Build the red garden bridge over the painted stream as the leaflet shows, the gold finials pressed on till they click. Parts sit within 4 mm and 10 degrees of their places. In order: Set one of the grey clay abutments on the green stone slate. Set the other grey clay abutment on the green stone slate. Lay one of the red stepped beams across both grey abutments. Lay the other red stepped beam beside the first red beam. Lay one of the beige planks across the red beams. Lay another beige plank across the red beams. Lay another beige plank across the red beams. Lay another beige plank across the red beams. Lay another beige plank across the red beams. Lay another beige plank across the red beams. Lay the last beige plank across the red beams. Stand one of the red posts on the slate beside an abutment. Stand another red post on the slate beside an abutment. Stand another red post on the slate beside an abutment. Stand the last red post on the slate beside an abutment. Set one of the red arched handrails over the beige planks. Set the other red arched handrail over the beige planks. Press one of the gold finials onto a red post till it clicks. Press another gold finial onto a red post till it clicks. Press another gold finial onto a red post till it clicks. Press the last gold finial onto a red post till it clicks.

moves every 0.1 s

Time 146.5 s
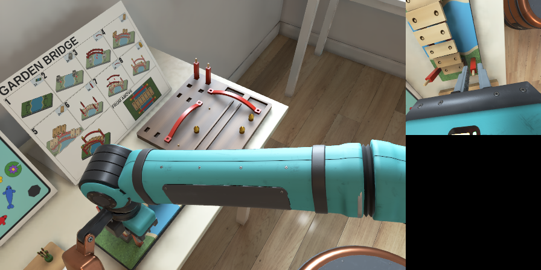C553 R463679320500600500583500444020

R504470509
R507463520
R512466538
R517475553
R521485563
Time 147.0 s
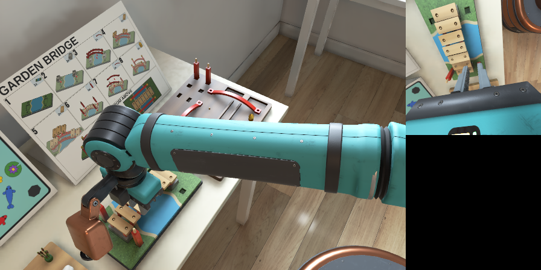C553 R466668333500600499583500444020

R522490567501499500506
R522493568
R522495569501499501500
R522497569
R522498569
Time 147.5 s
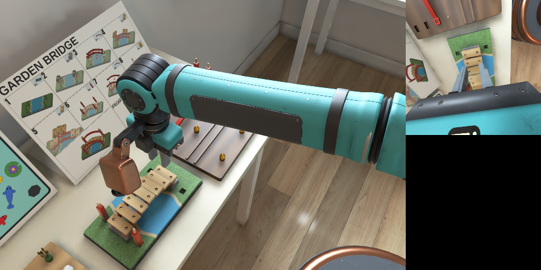C553 R475665361499600499584500445026

R521498568
R521499568501499499500
R522499568
R522499569
R522499569501499500500
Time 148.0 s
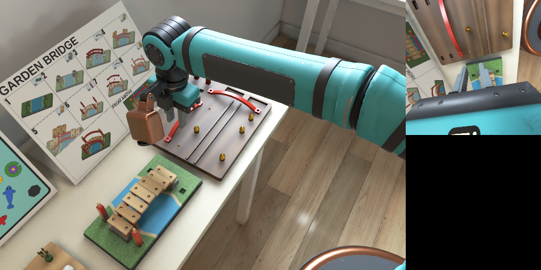C553 R483665389500600499584500446026

R522499568
R522499568
R522499568
R521500568
R521500568
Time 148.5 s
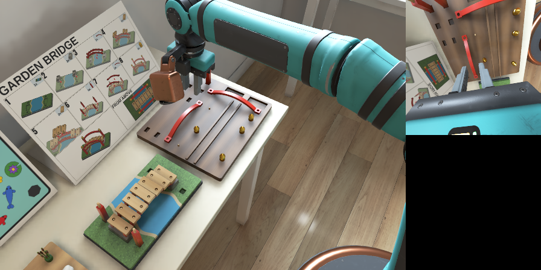C553 R491665417499600499584500446026

R521501566501499500500
R520501563
R519503558
R517504552
R515505545
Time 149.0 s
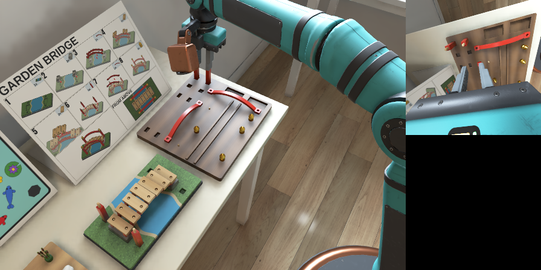C553 R498667442499600499585501447026

R512506538
R509508529
R506509520
R504508510
R503507504
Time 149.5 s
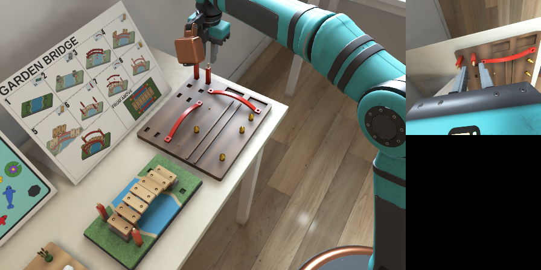C553 R501670452499600500585501447026

R501505500
R501503499
hold
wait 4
R500498498
hold
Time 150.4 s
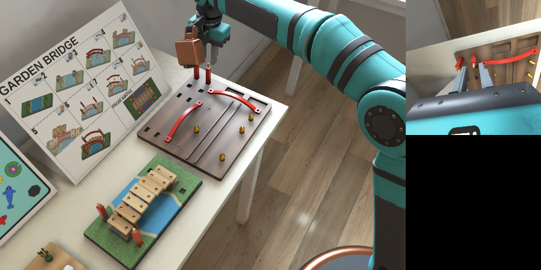C553 R501672453499600500585501447026

hold
R500501498
R501505498
R501511498
R501516498
